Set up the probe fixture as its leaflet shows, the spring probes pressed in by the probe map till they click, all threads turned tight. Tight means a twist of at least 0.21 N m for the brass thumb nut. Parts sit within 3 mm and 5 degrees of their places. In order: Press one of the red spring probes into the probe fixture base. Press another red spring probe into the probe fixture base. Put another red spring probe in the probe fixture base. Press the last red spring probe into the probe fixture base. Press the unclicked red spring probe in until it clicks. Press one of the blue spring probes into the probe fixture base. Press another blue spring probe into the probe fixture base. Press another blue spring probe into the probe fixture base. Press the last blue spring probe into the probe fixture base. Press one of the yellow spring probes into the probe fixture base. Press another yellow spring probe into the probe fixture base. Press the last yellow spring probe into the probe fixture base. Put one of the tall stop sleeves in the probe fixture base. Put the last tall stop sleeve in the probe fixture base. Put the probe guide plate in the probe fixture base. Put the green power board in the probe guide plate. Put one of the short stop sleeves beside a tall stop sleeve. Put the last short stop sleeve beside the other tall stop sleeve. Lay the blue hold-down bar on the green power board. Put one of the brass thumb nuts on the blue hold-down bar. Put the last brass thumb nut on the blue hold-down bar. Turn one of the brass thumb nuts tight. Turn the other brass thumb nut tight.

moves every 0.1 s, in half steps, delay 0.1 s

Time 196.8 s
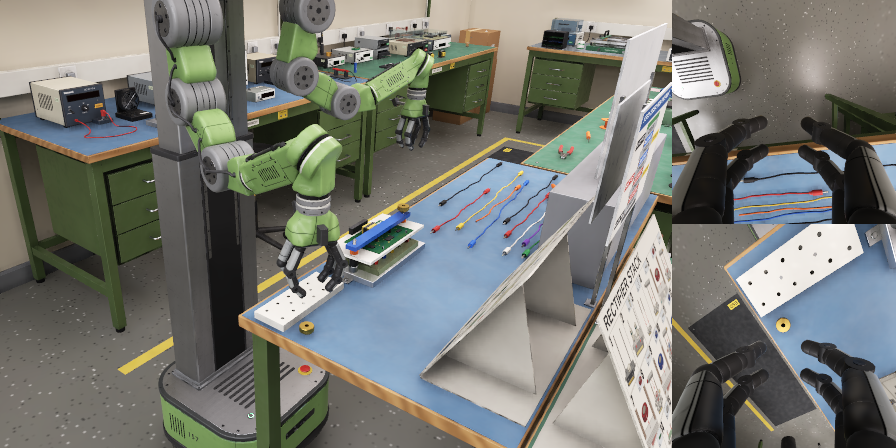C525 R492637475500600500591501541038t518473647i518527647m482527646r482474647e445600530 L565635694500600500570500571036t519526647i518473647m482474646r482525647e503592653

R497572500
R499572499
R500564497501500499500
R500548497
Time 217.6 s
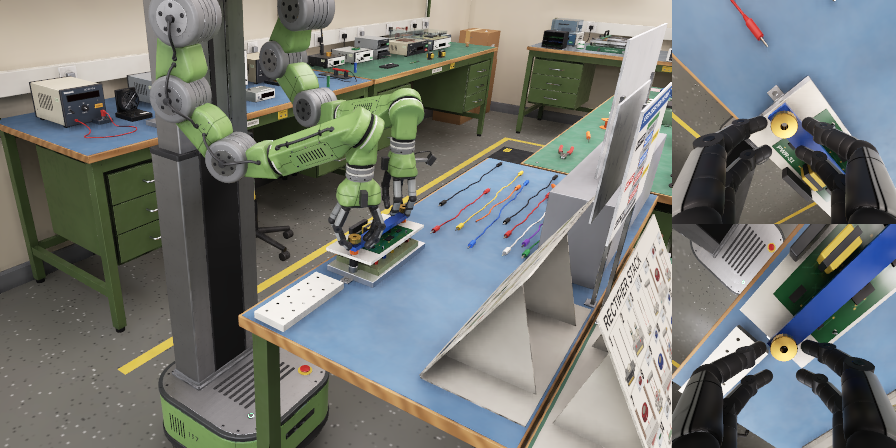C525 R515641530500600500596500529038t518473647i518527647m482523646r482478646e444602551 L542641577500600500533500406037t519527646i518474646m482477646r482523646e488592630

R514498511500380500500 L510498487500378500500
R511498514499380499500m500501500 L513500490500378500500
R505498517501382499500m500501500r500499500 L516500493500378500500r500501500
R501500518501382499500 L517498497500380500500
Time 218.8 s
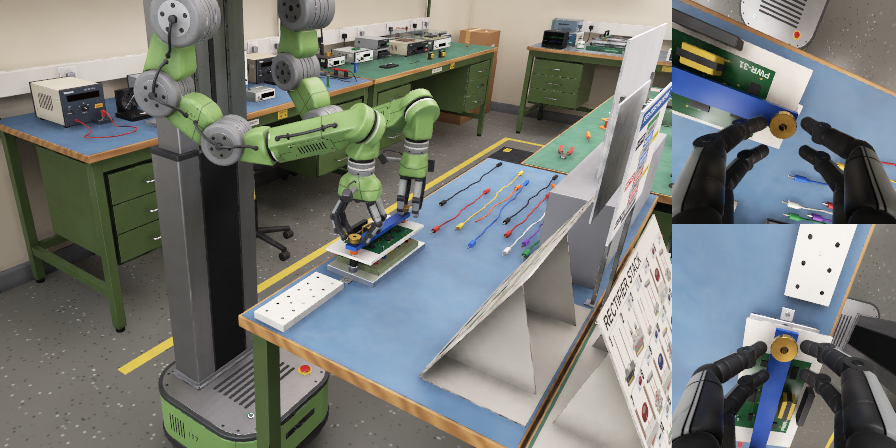C525 R515641538500600500403500525036t518474647i518526647m482526646r482474646e442593553 L551641578500600500517500599036t519526647i518474646m482475646r482526646e495602625

R482498498501382499500e493506501 L493498518500380500500e491496508
R479500496500382500500e494508500 L491498517500380500500e490498510
R482498490500380500500e494508500 L487498515500378500500e489498511
R485500490500388500500e497506500 L486500511500386500500e489500508
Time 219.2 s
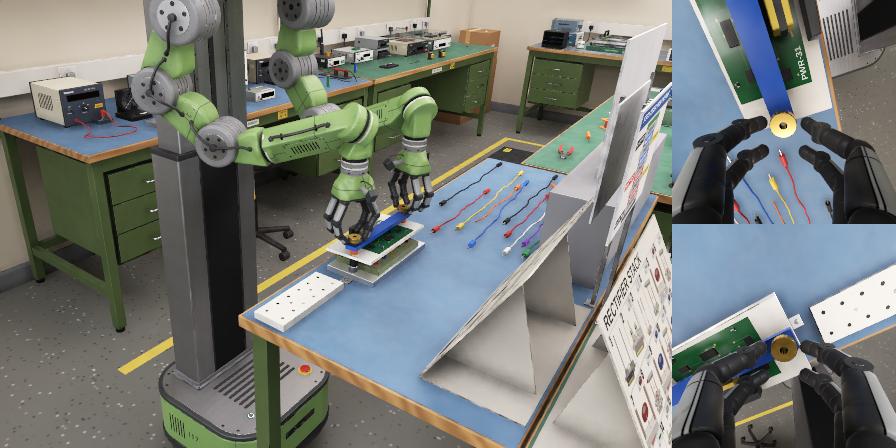C525 R511641538500600500418500443036t518474647i518526647m482526646r482474646e438594554 L550641582500600500435500576036t519526647i518474646m482475646r482526646e493602628

R490500493501428499500 L489500506500428500500
L494498503500472500500
hold
hold
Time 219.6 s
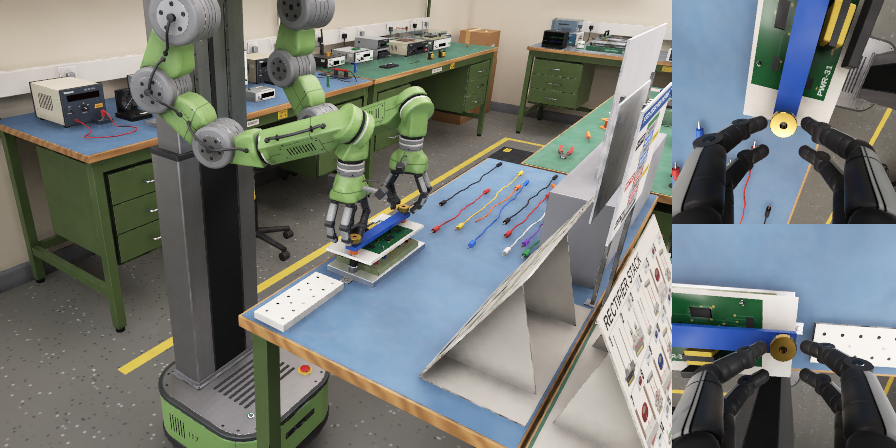C525 R510641536500600501449501414036t518474647i518526647m482526646r482474646e437595554 L548641583500600500409500541036t519526647i518474646m482475646r482526646e491602629

Rt500503500i500497500m500498500r500502500 Lt500497499i500502500m500502500r500498500
Rt500508500i500492500m500492500r500508500 Lt500491499i500507500m500508500r500492500
Rt500504500i500497500m500497500r500503500 Lt500489500i500511500m500511500r500489500
Rt500508498i500489497m500488497r500511497 Lt500498500i500503500m500503500r500497500
Rt500516493i500477490m500478491r500522491 Lt500491496i500514495m500512495r500487495
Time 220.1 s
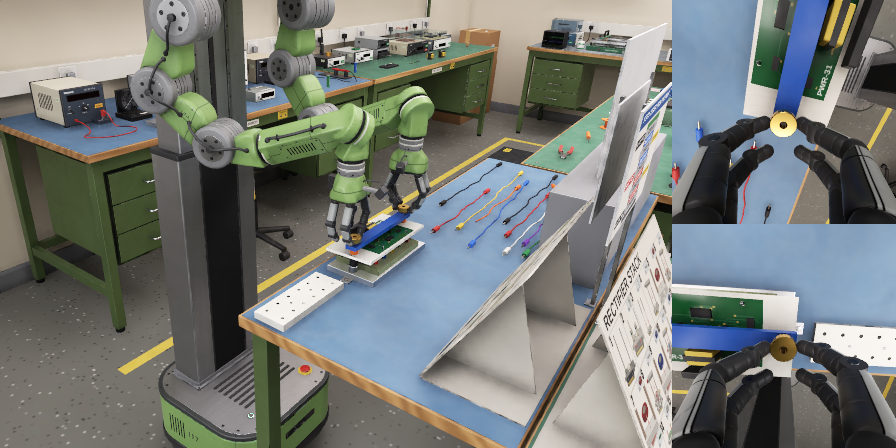C525 R510641536500600501449501414027t518479647i518522647m482521646r482479646e437595554 L548641583500600500409500541025t519520647i518478647m482482646r482518646e491602629

Rt500525488i500465482m500466483r500534483 Lt500481491i500528487m500524488r500476488
R499498501500504500500t500525488i500465481m500473485 L500500500500504500500t500475487i500536481m500531482r500468482
R501498504499526499500t500527488i500463481m500479489r500521489 L501498499500528500500t500476488m500522487r500478487
R506498509499556499500 L507498496500556500500t500473487i500537481m500521488r500479488
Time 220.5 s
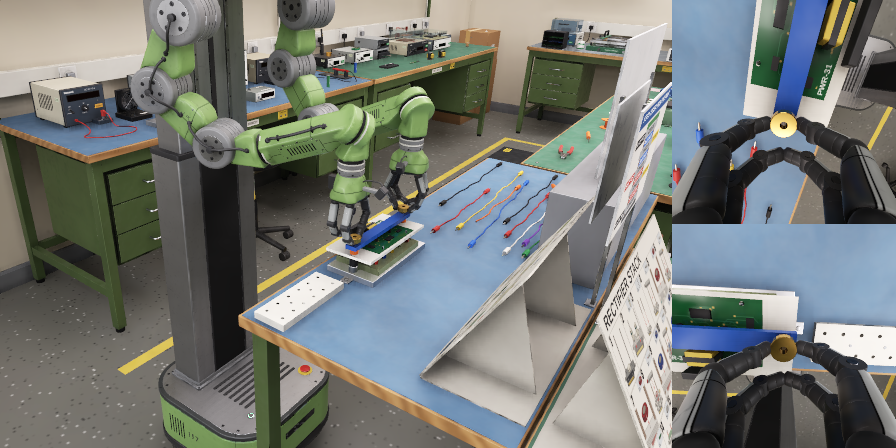C525 R510641536500600501446500416023t518481646i518519645m482505640r482495640e437595554 L548641583500600500410500544022t519518646i518480646m482495640r482505640e491602629

R510496510500588500500 L509498492500586500500m500521489
R514498509500608500500i500462480m500479488 L510498487500608500500
R517498506500618500500 L507498485500618500500
R517498503500620500500 L503498483499622499500
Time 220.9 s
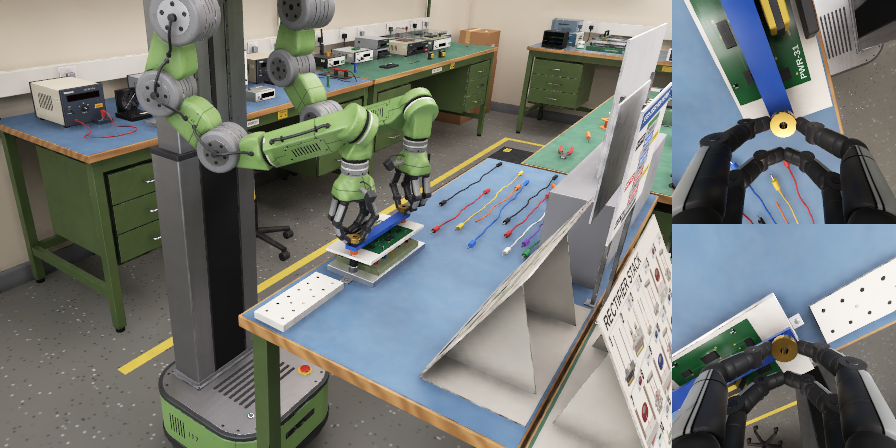C525 R513641538500600500406500466022t518482646i518520646m482505641r482495641e439597554 L550641581499600500456499590022t519518645i518480646m482495641r482506641e493600628

R517498500500620500500 L499498482499622499500
R516498496500620500500 L495498483500620500500
R514498492500620500500 L490498484500620500500
R511498489500620500500 L486498486500620500500
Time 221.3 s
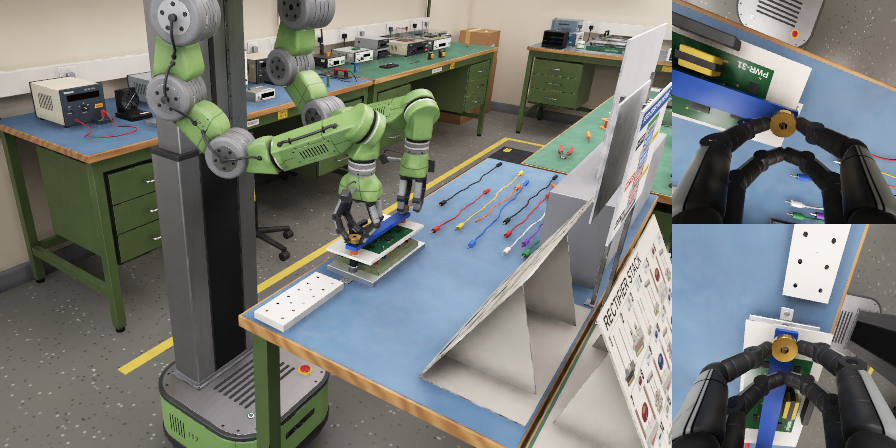C525 R516641538500600500413500550022t518482646i518520646m482505641r482495641e443600553 L551641577500600500540500591022t519518645i518479646m482496641r482506641e494596626

R509498486500620500500 L483498489500620500500e494478500
R507498485500620500500 L482498493500620500500e493476501
R503498483500620500500 L479498496500620500500
R499498482500620500500 L477498500500620500500
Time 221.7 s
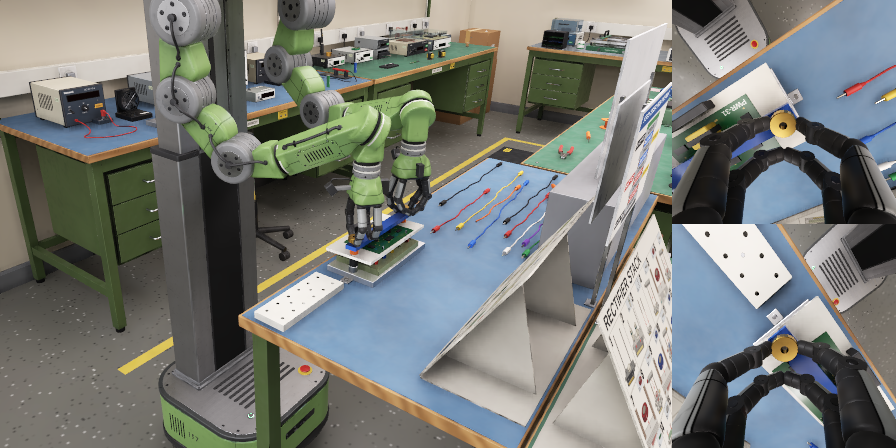C525 R518641535500600501483499598022t518482646i518520646m482505641r482495641e447602552 L548641574500600500596500528022t519518645i518480646m482496641r482506641e493592626

R495498483499620501500e500498494 L479498504500620500500e493494504
R490498484499620501500e497494497 L480500508500620500500
R487498487500622500500 L481500513500620500500
R485498490500620500500 L486498517500620500500
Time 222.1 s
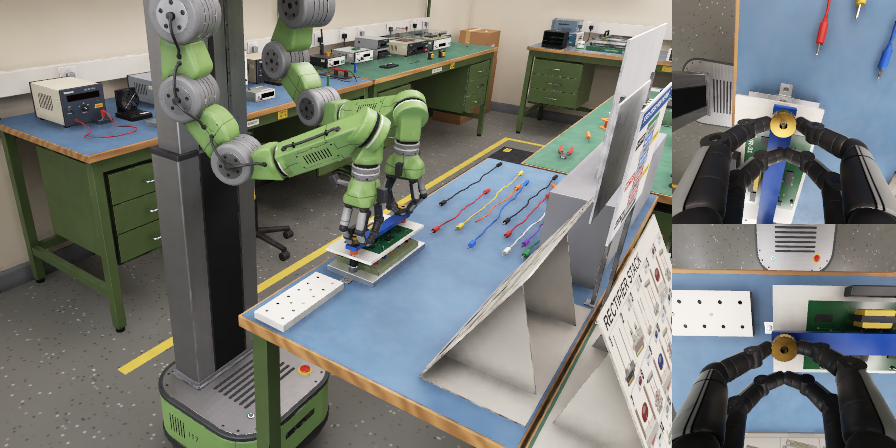C525 R518641531499600500555500583022t518482646i518520646m482505641r482495641e447603551 L544641574500600500589500453022t519518646i518480646m482496641r482506641e490590628

R483498494500620500500 L488498520500620500500e486468514
R482498496500620500500 L493498521500620500500
R480498500500620500500 L496498521500620500500e491484511
R482498504499620501500 L500500523500620500500e493496510
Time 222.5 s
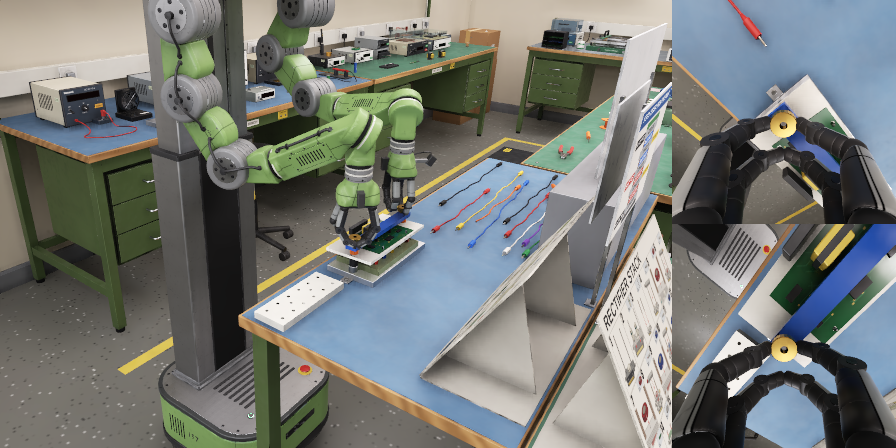C525 R514641529500600501600500500022t518482646i518520646m482505641r482495641e445605550 L542641578499600500511500401022t519518646i518480646m482496641r482506641e487585631

R483498508499622501500 L504498521501620499500e496502507
R486498511500620500500 L510498518500620497500e499500504
R489498514501620499500 L513500516500620500500e501500501
R490498515500612500500 L514498514500612500500
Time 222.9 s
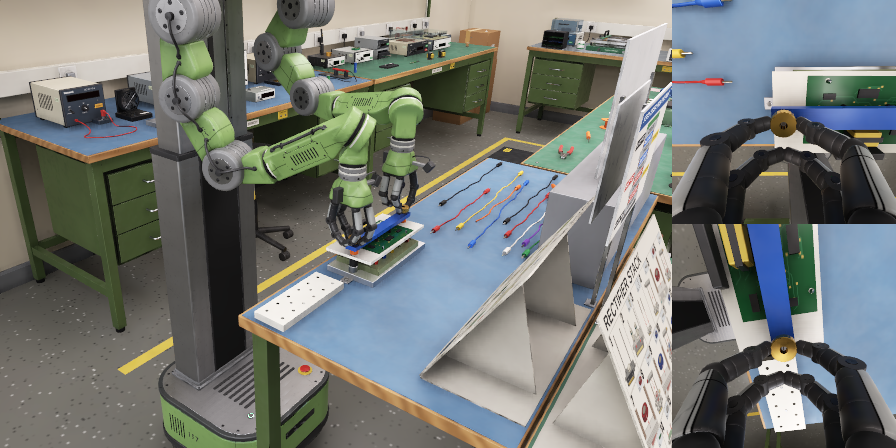C525 R510641531500600500565500424022t518481646i518519646m482505641r482495641e442607552 L543641582500600500431500428022t519518646i518480646m482496641r482506641e486585633

R494498511500574500500 L510498507500572500500
L504498504500528500500
hold
hold
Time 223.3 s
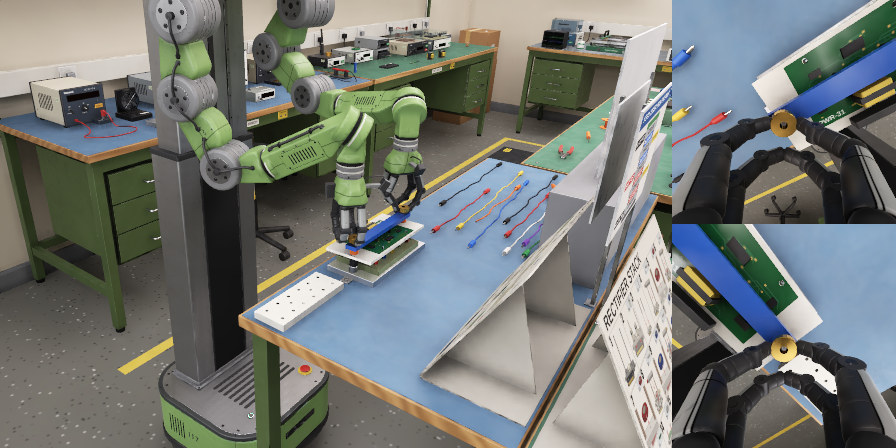C525 R510641533500600500527500404022t518481646i518519646m482505641r482495641e441607552 L545641583499600500407499464022t519518646i518480646m482496641r482506641e486583633

R500498500500496500500t500520491i500470486m500484491r500516491 L499498501499494499500t500480491i500529487m500516491r500484491
R499498499500490500500t500507498i500489497m500494498r500506498 L499498501499488499500t500493498i500511497m500506498r500494498
R499498499500482500500t500499500i500501500m500501500r500499500 L497498500500480500500t500501500i500499500m500499500r500501500
R500500497500470500500t500499500i500501500m500501500r500499500 L496498499501468499500t500501500m500499500r500501500
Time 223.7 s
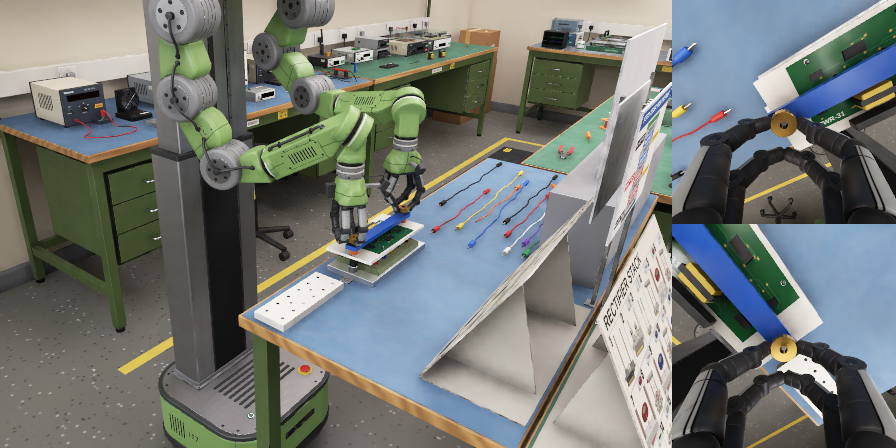C525 R510641533500600500531500405024t518480647i518520647m482506642r482494642e441607552 L544641583500600500409500459024t519520646i518480646m482495642r482506642e486584633

R503500492500434500500t500499500i500501500m500501500r500499500 L492500494501434499500t500501500i500498500m500499500r500501500
R507500487500398500500t500498500i500501500m500502500r500498500 L487500490500398500500t500501500i500498500m500498500r500502500
R513498487500380500500t500495500i500505500m500508501r500492501 L489500486500380500500t500504499i500494500m500492501r500508501
R516498490500378500500t500494500i500506500m500514503r500487503 L490500484500376500500t500505500i500495500m500486503r500513503
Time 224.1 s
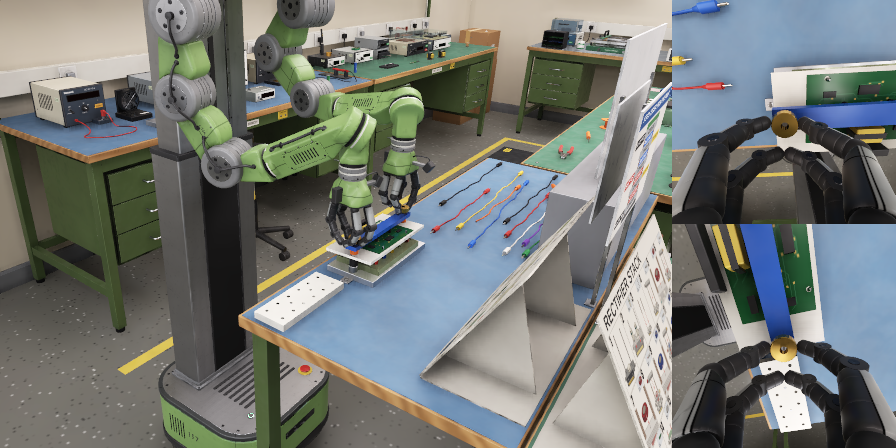C525 R511642531500600500576500435029t518478647i518522647m482508642r482492642e442605552 L543641581500600500443500418029t519523647i518477646m482493642r482509642e486586633

R516498496501376499500t500496500i500504500m500514504r500486504 L495498483500376500500t500505500i500497501m500485504r500513504
R516498499501376499500t501500500i500501500m500511503r500489503 L499498482500376500500t500501500i500500501m500488503r500510503
R516498502499376499500t500501500i500499500m500507502r500493502 L503498483500376500500t500499500i500501500m500493502r500507502
R515500507499376499500 L507500485500376500500m500496501
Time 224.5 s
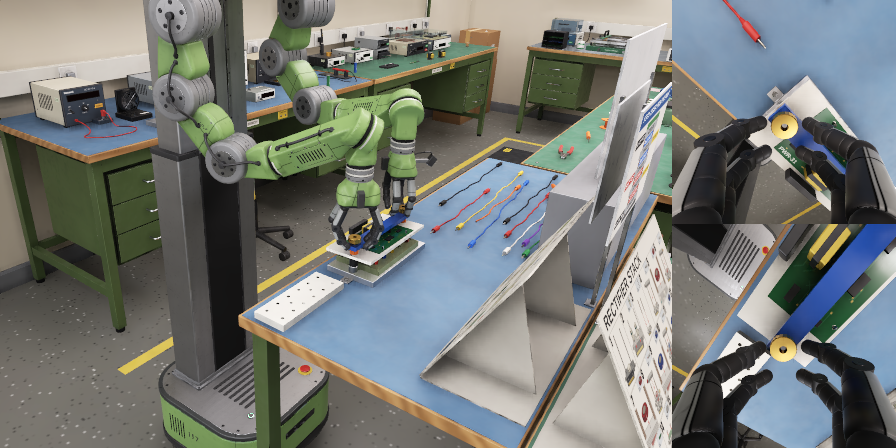C525 R515641530500600501598500519038t519473647i518527647m482522646r482477646e444602551 L542641577500600500529500404037t519527646i518473647m482477646r482522646e488590631

R514500511500376500500 L510500487500376500500
R511498514500378500500r500499500 L511498489500378500500
R508498517501378499500m500501500r500499500 L516498493500378500500
R504498518501376499500 L517498497500376500500
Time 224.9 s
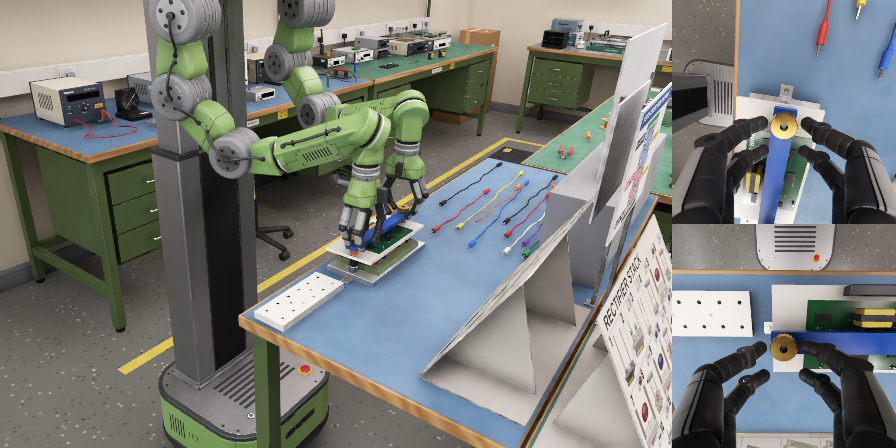C525 R518641532500600500547500588037t518474647i518526647m482525647r482475647e446599551 L545641575500600500593500463035t519526646i518474646m482475646r482525646e491594628

R500498520499376499500 L516498502500376500500
R497498520499376499500 L516498504501376499500
R493500518500376500500 L515500510501376499500
R489498517500376500500 L513498513500376500500
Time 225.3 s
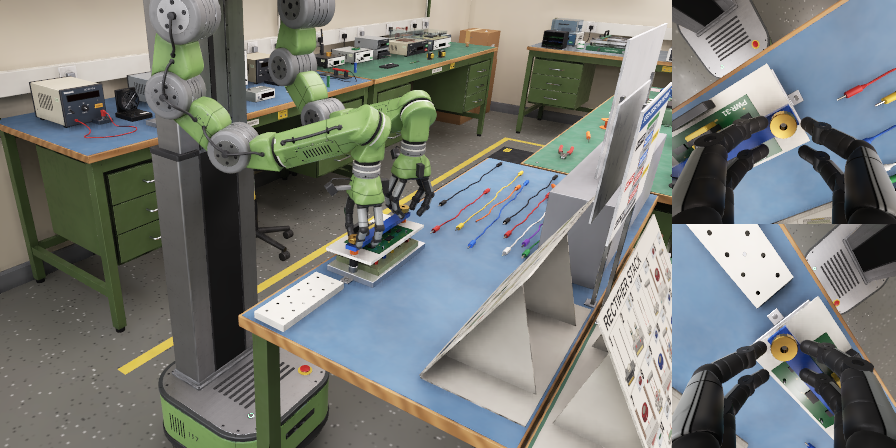C525 R518641536500600500460500591037t518474647i518526647m482526647r482474647e445596552 L549641575500600500587500550035t519526646i518474646m482475646r482525646e494597625

R484498515500378500500 L508498517500378500500
R482498510500378500500 L505498517500378500500
R480500505501376499500 L501500518500378500500
R480500503501376499500 L498500518500376500500
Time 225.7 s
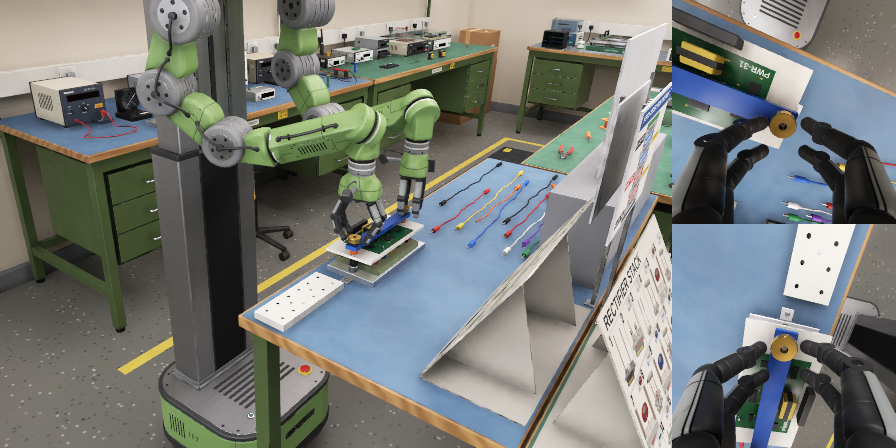C525 R515641538500600500403500526037t518474647i518526647m482526647r482474647e442593553 L551641578500600500516500599035t519526646i518474646m482475646r482525646e495601626

R479500498500378500500e490494501 L494500520500376500500e491504508
R480498494499378499500e494502500 L490498518501378499500e489496511
R483498491499376499500e493506501 L486498514501378499500e486496511
R485500490500384500500 L483500511500384500500e489502508
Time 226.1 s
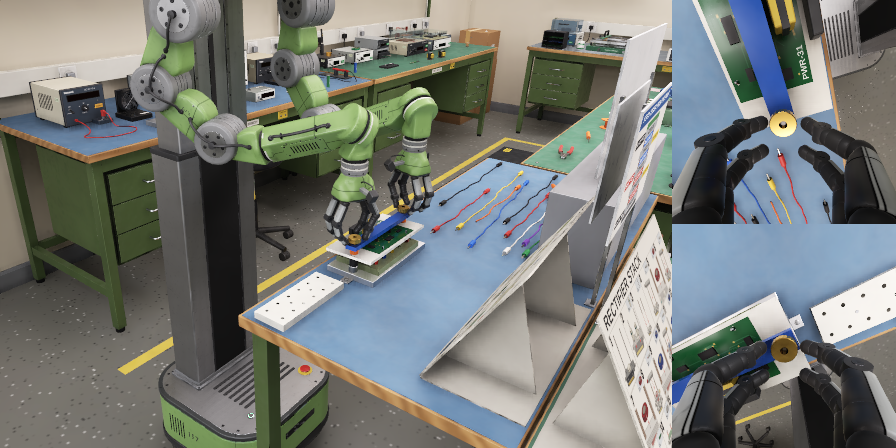C525 R512641537500600500419500441037t518474647i518526647m482526647r482474647e438592554 L550641582500600500433500574035t519526646i518474646m482475646r482525646e493602628

R490500493500426500500e496496499 L489500506500426500500e494502506
R494498497500470500500 L494500503500472500500
L499498501500496500500
hold
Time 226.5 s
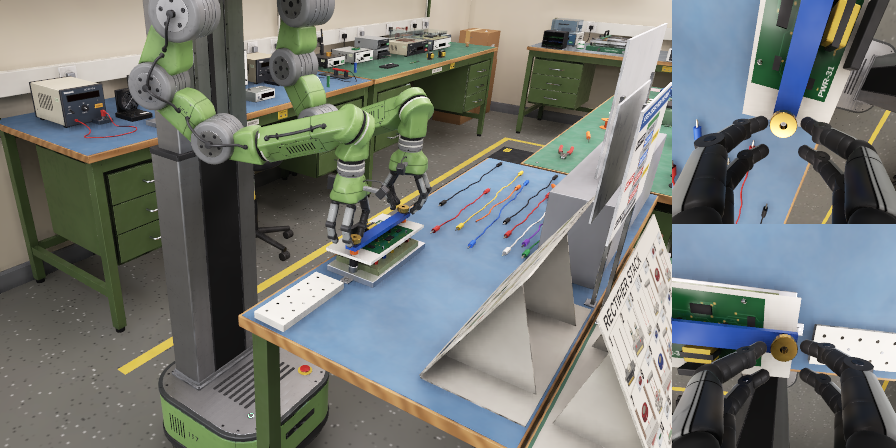C525 R510641536500600500453500412037t518474647i518526647m482526647r482474647e436592554 L548641583500600500408500538035t519526646i518474646m482475646r482525646e491603629

Rt500503500i500497500m500497500r500503500 Lt500498500i500502500m500502500r500498500
Rt500509500i500491500m500491500r500508500 Lt500492500i500508500m500508500r500492500
Rt500503499i500496499m500496499r500504499 Lt500494500i500505500m500505500r500495500
Rt500511496i500483495m500484495r500516495 Lt500493498i500511497m500511497r500489497
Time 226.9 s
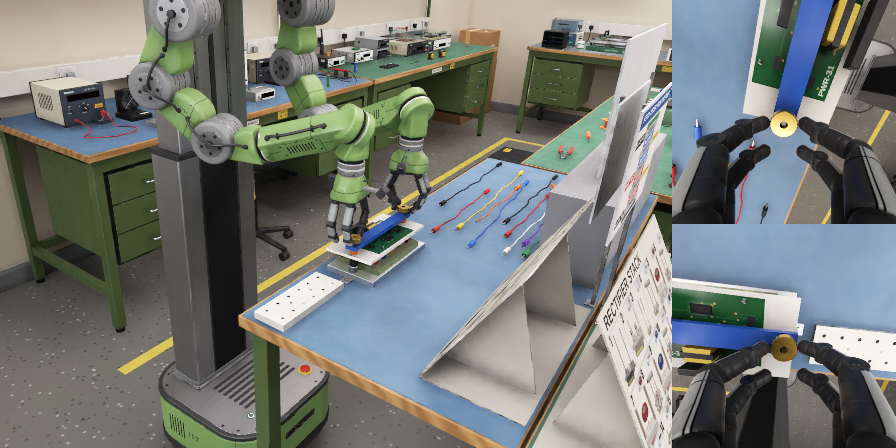C525 R510641536500600500453500412031t518477647i518523647m482523647r482477647e436592554 L548641583500600500408500538030t519523646i518476646m482477646r482523646e491602629

Rt500520491i500471486m500473487r500528487 Lt500486494i500523490m500521491r500479491
Rt500527488i500462480m500466482r500534482 Lt500477489i500536482m500532483r500468483
R499498501500504500500m500476487r500524487 L499498499500504500500t500476489i500536481m500527485r500473485
R501498504500528500500t500527488i500462480m500479489 L501498499500528500500t500474488i500538481m500521489r500479489
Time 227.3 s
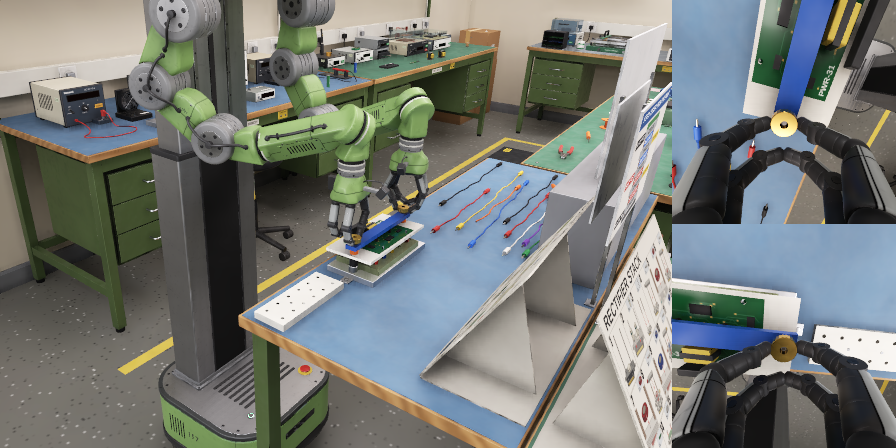C525 R510641536500600500453500412023t518481646i518520646m482505640r482495640e437592554 L548642583500600500408500539023t519519646i518480646m482495640r482505640e491602629

R504498507500556500500t500526488r500520489 L504498496500556500500
R508498509499586499500 L507498490500588500500
R511498509499608499500r500521488 L509498486499610501500i500538480m500521488r500479488
R515498507500618500500 L506498483499620501500
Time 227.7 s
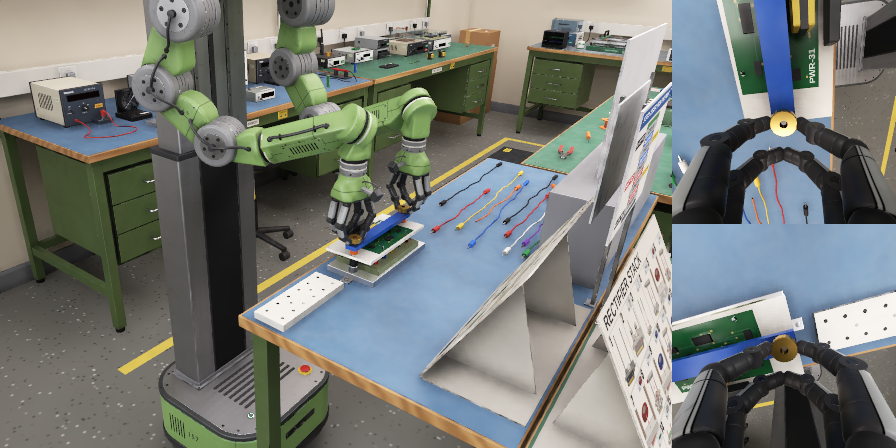C525 R512642538500600500418500443023t518482646i518520646m482505641r482495641e438594554 L550641582500600501435499576022t519519645i518480646m482495641r482505641e492601628

R517498503501620499500 L503498483499622501500
R516498499500620500500 L499498482500622500500
R516498496500620500500 L493498482500622500500
R514498492500622500500 L487498484500624500500
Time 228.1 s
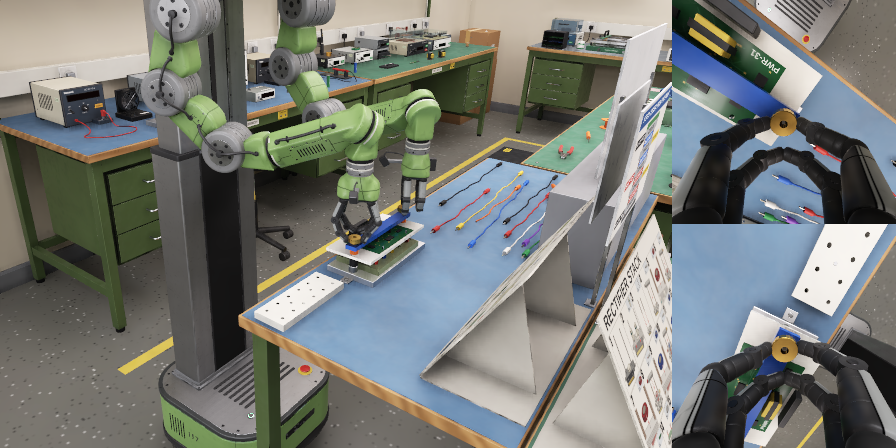C525 R515642538499600500403499526023t518482646i518521646m482505641r482495641e442597553 L551642578500600501517499599022t519518645i518480646m482495641r482505641e494598626

R511498489499620499500 L486498486499624501500
R509498486500620500500 L482498490499622501500
R507498485500620500500 L482498493500622500500
R503498483500620500500 L480498497500622500500
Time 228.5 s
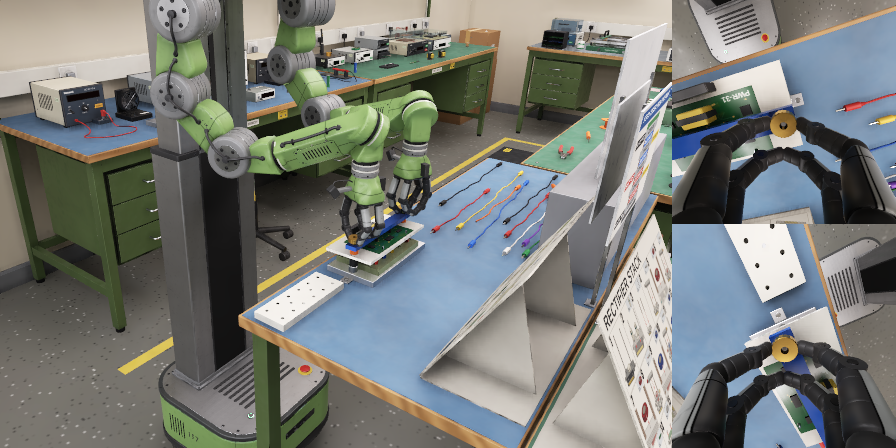C525 R518642536500600501458499591023t518482646i518521646m482505641r482495641e445599552 L549642575500600500587500550022t519518645i518480646m482495641r482505641e494595626

R499498482499620501500 L480498500500622500500
R495498483499620501500 L479498504500622500500e486480511
R493498484500620500500 L480498508500624500500e484474513
R489498486500620500500 L481498513500622500500
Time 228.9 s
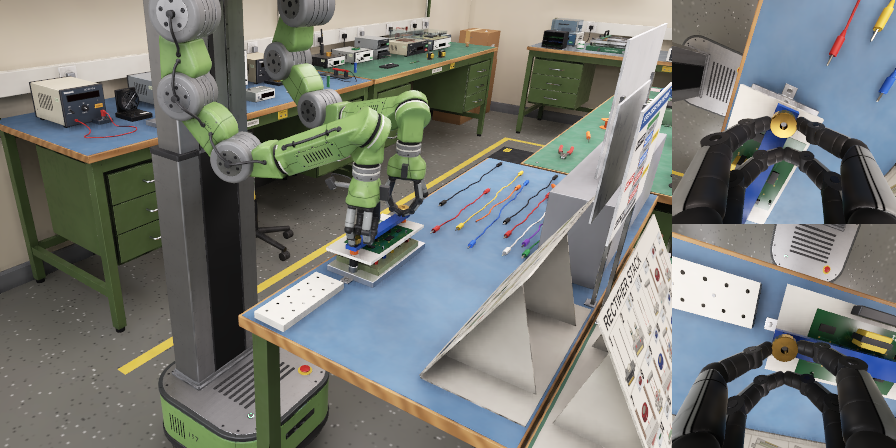C525 R518642532500600500542500591023t518482646i518521646m482505641r482495641e447601551 L545642574500600500594500465022t519519646i518480646m482495641r482505641e491592627

R486498489500620500500 L484498515500622500500
R485498493499620501500 L490500518500622500500
R482498496499620501500 L493498521500622500500
R480500500500620500500 L496498521500622500500
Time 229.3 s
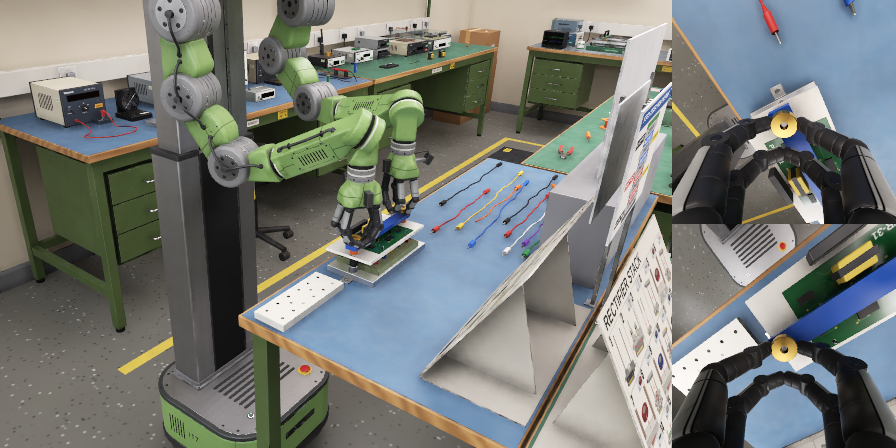C525 R515642530500600500596500526023t518482646i518520646m482505641r482495641e446604550 L542642577500600500533500405022t519519646i518480646m482495641r482505641e488588630

R482500504500620500500 L501500521500622500500
R483498508500620500500 L505498520500622500500
R484498510500620500500 L510498518500622500500
R487500513500622500500 L513498516500622500500e500492503
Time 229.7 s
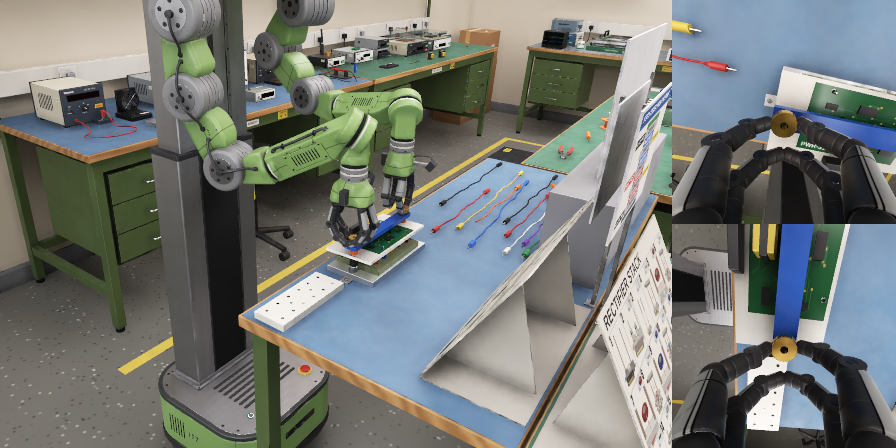C525 R511642530500600500582500443023t518481646i518520646m482505641r482495641e443607551 L542642581500600500448500415022t519519646i518480646m482495641r482505641e486584632

R490500515501614501500 L513498513499614499500
R494498511500572500500e491488503 L510498507499572499500e500498500
R497498503500528500500 L503498503500528500500
hold
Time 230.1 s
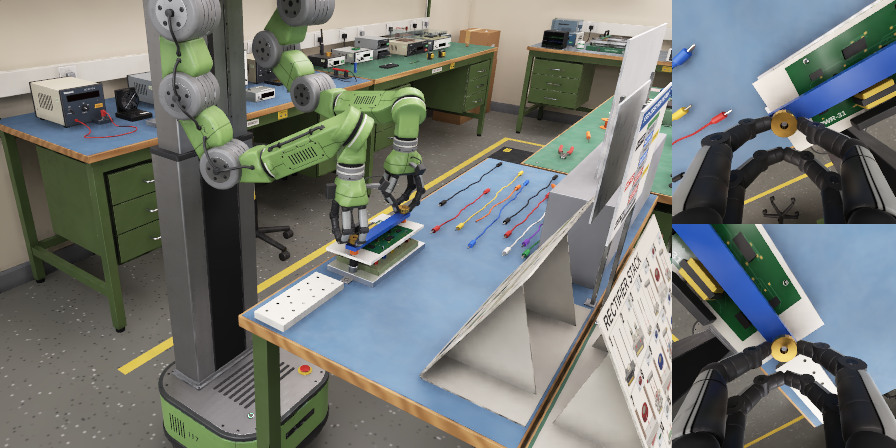C525 R510642533500600500532500405023t518481646i518520646m482505641r482495641e441606552 L545642583500600500407500464022t519519646i518481646m482495641r482505641e486582633

hold
R499498499500494500500t501520491i499470486m500484491r500516491 L499498501500494500500t500480492i500529487m500516491r500484491
R499498499500490500500t500507498i500489497m500494498r500506498 L497498500500490500500t500493498i500511497m500506498r500494498
R500500497500482500500t500499500i500501500m500501500r500499500 L497498500500482500500t500501500i500499500m500499500r500501500
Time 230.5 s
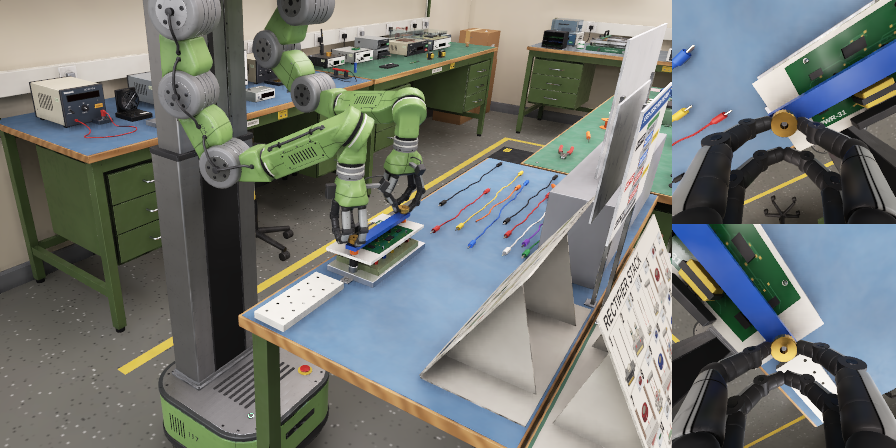C525 R510642533500600500533500406023t518481646i518520646m482505641r482495641e441606552 L545642583500600500407500462023t519519646i518480646m482495641r482505641e486582633

R501500496500470500500m500501500r500499500 L496500499500470500500i500499500m500499500r500501500
R504500493500436500500t500499500i500502500m500501500r500499500 L492500494500436500500t500501499i500498499m500499499r500501499
R506500489500404500500t500499500i500502500m500502500r500498500 L487500490500404500500t500501500i500498500m500498500r500502500
R511498489500388500500t500495500i500505500m500508501r500492501 L487498487501388499500t500504500i500495500m500492501r500508501
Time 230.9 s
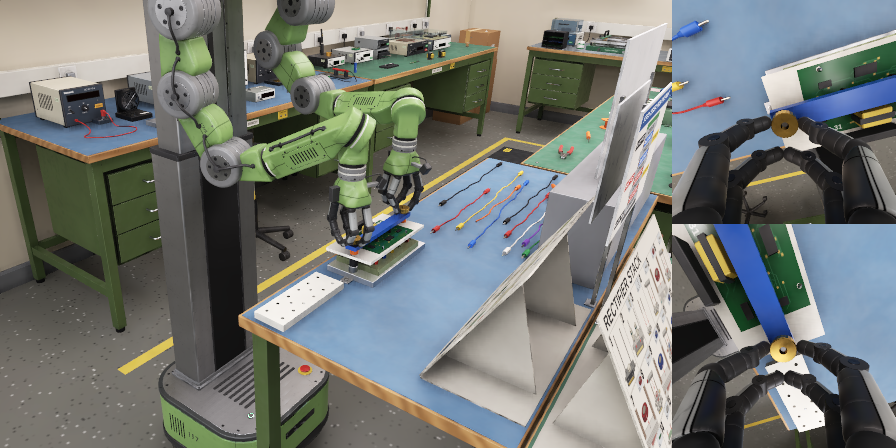C525 R511642531499600500563501422028t518478647i518522646m482507642r482492642e441605552 L544642582500600500425500434028t519522646i518478646m482493642r482507642e486584633

R513498490500384497500t500494500m500514503r500487503 L489498486500384500500t500506500m500487503r500513503
R514498494500384497500i500502500m500514504r500486504 L495498483500384500500i500497500m500486504r500514504
R513500499500384500500t500499500m500511503r500489503 L497500483500384500500t500501500m500489503r500511503
R517498503500384500500t500501500m500507502r500493502 L502500484500384500500t500498500m500493502r500507502
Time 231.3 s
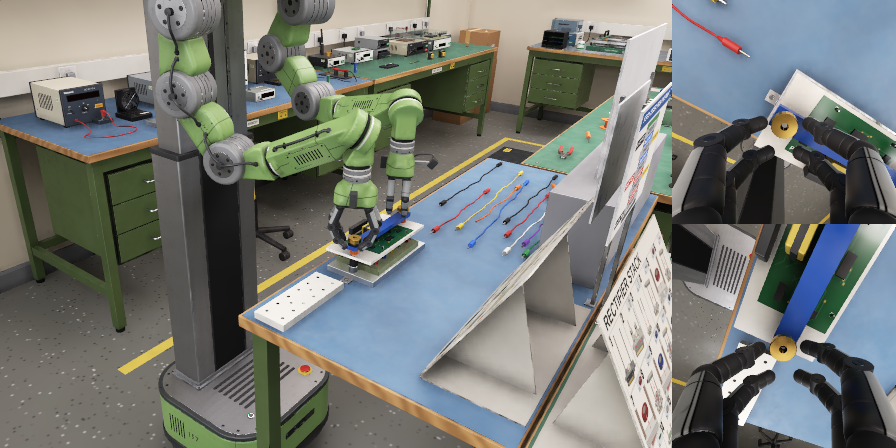C525 R514642529500600500600500494038t518472647i518526647m482520645r482480645e443603551 L542642578500600500499500400038t519528646i518474646m482480645r482520645e487587632

R517498506500384500500 L506500486500384500500m500496501r500504501
R514498509499384499500 L509498486500384500500
R510500513499384499500 L510498487500384500500
R507498516500386500500m500501500r500499500 L511498492500384500500r500501500
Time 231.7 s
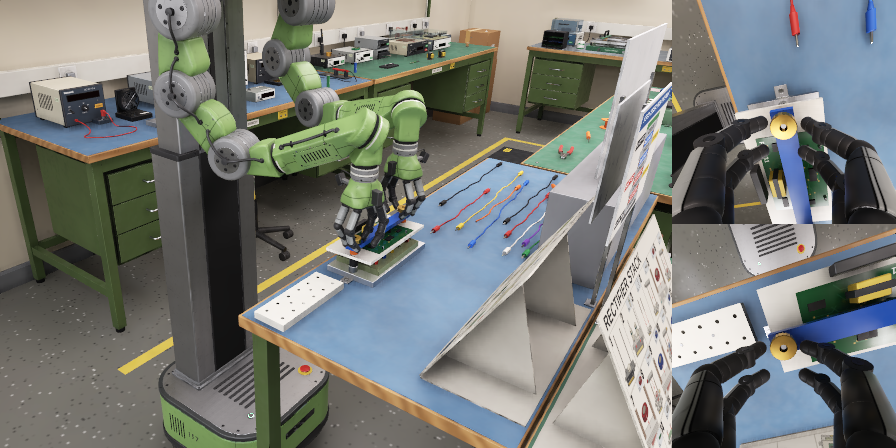C525 R517642531500600500571500571036t518473647i518526646m482525647r482475646e446600551 L544642575500600500574500433035t519526646i518474646m482475646r482525646e489591629

R505498517500386500500 L514498494501384499500m500499500
R503498517501384499500 L516498499500384500500
R498500518501384499500 L517498503500384500500
R496498518500384500500 L515500507500384500500
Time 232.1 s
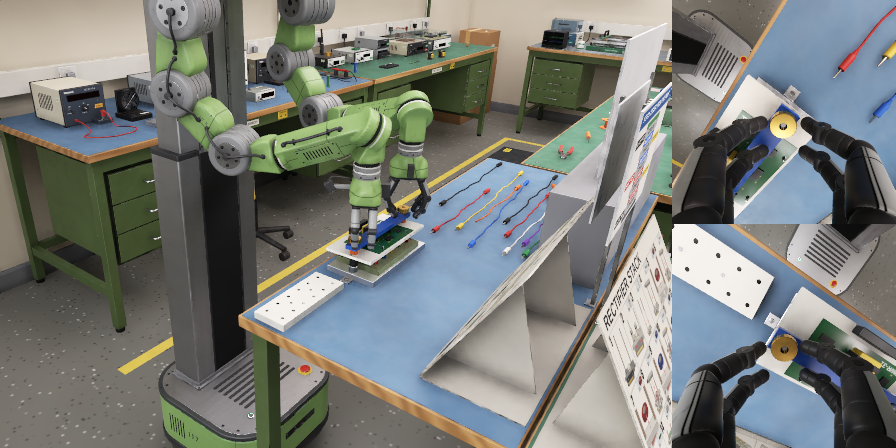C525 R519642534500600501495499600036t518473647i518526646m482526647r482474646e446598552 L547642574500600500599500510035t519526646i518474646m482474646r482526646e492594626

R490498518500384500500 L513500510500386500500
R487498515500384500500 L511498511500386500500
R486500514499386499500 L508498514500384500500
R484500510500386497500 L505498517501384499500
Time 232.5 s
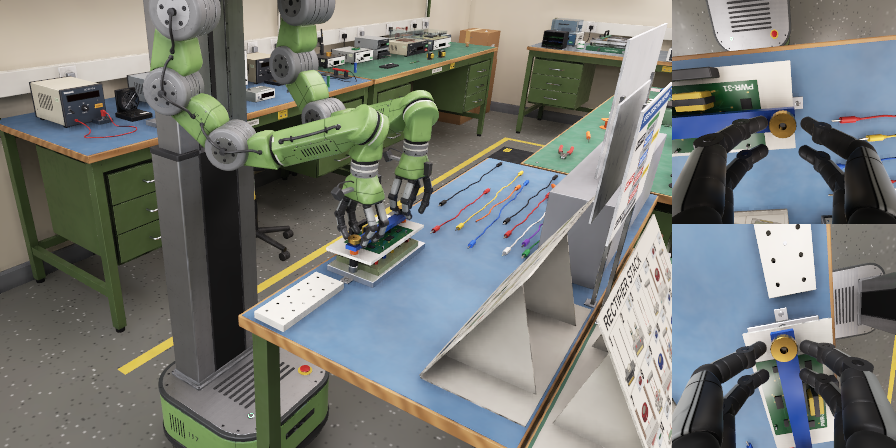C525 R517642537500600500422500563036t518473647i518526646m482526647r482474646e444595553 L550642576500600500559500581035t519526646i518474646m482474646r482526646e494597626

R482500507500384500500 L503498517501384499500
R482498501500384500500 L498500518500384500500
R480498500500384500500 L496500518500384500500
R482498496500384500500 L491500517500386500500
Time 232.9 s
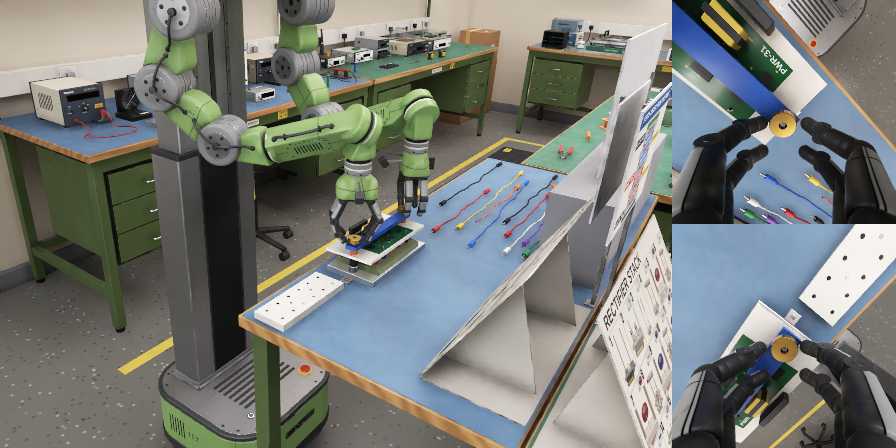C525 R514642538500600500401500484036t518473647i518526646m482526647r482474646e440593554 L551642580500600500479500598035t519526646i518474646m482474646r482526646e494600627

R483500491500384500500 L489498514500386500500
R486498489500384500500 L486498511500384500500
R487500487500392500500 L484498510500392500500
R492500491500432500500 L489500506500432500500
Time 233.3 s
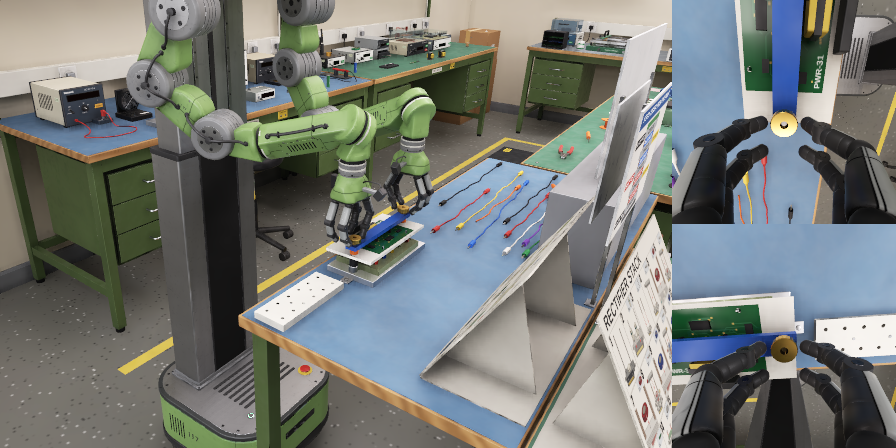C525 R510642536500600500446500416036t518473647i518526646m482526647r482474646e437590554 L549642583500600500413500550035t519526646i518474646m482474646r482526646e492603628

R494498497500474500500 L494500503500474500500
hold
R499500501
Rt500503500i500497500m500497500r500502500 Lt500498500i500502500m500502500r500498500
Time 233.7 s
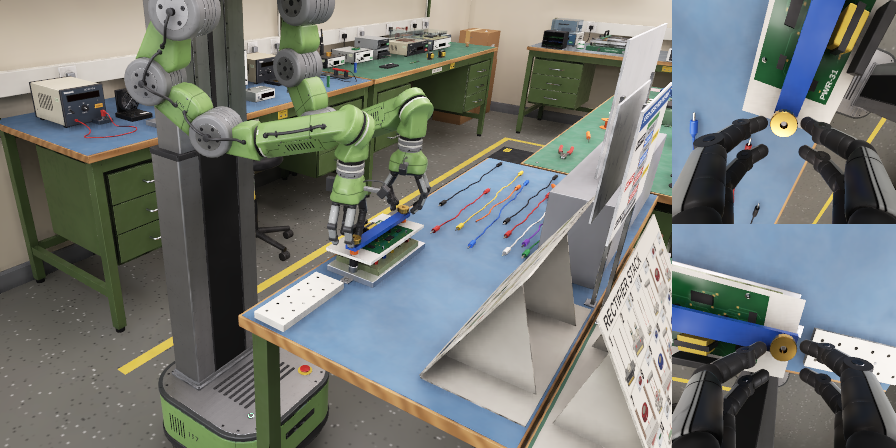C525 R510642536500600500464500407036t518473647i518526646m482526647r482474646e436588554 L548642583500600500405500531035t519526646i518474646m482474646r482526646e491605629

Rt500508500i500492500m500492500r500508500 L499498501500500500500t500493500i500507500m500508500r500492500
Rt500507500i500495500m500495500r500506500 Lt500489500i500511500m500511500r500489500
Rt500507498i500489497m500489497r500511497 Lt500498499i500504499m500505499r500495499
Rt500515494i500477490m500478491r500522491 Lt500490496i500516494m500515494r500485494
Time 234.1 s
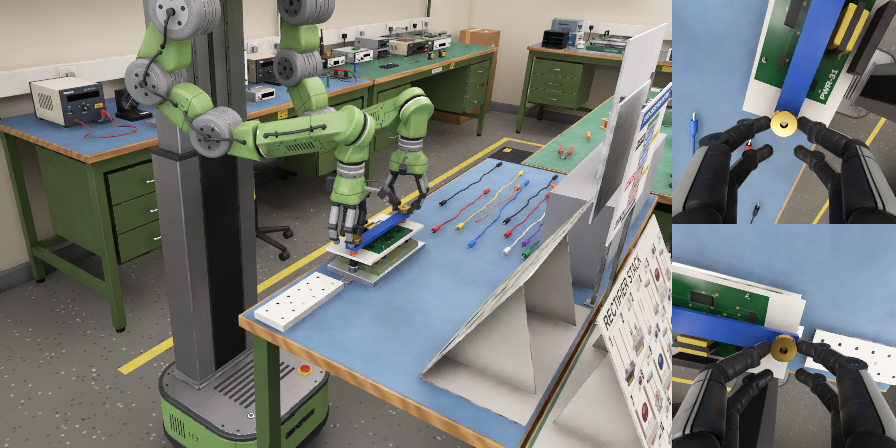C525 R510642536500600500464500407027t518479647i518521647m482520647r482480646e436588554 L548642583500600500405500531025t519520647i518479647m482482646r482518646e491605629

Rt500524488i500464481m500467482r500532483 Lt500480491i500529486m500526487r500475487
R499498501500504500500t500525488i500464481m500472484r500527485 L499498499500504500500t500475488i500536481m500530483r500470483
R501496504500528500500t500527487i500462480m500479488r500521488 L503498497500528500500m500520488r500480488
R503496509499556499500 L507498496500556500500t499473488i500537481m500521489r500479489
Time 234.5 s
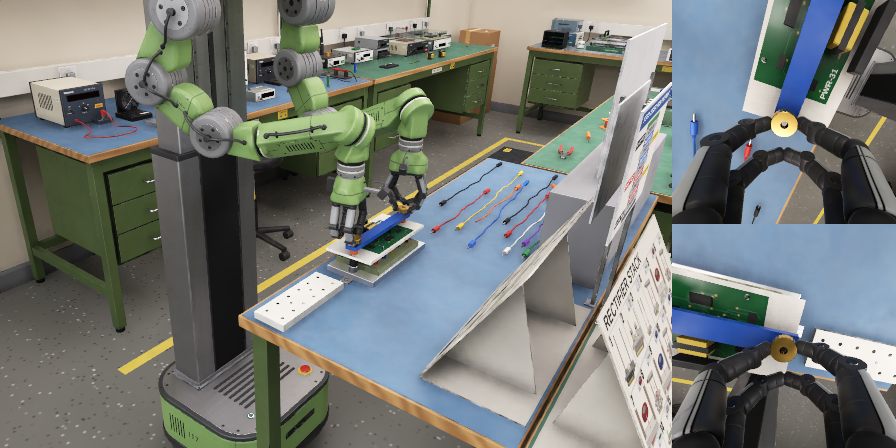C525 R510642536499600500461500408023t518481646i518519646m482505640r482495640e436588554 L548642583500600500406500534022t519519646i518480645m482495640r482505640e491604629

R508498511499584499500 L509498492500584500500
R511498511500602500500m500479488 L509498489500604500500
R513496510500612500500 L509498486500614500500m500521488r500479488
R515498507500614500500 L506498486499614501500
